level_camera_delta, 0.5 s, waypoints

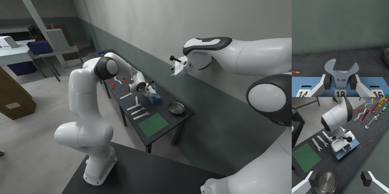R 206 375 698, -66 72 22, 20 -11 97, 80. L 87 636 813, 85 34 41, 43 0 -90, 34. Camera 741, 0 68 74, 100 0 0

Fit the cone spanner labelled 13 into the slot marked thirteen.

L438495475502509518500
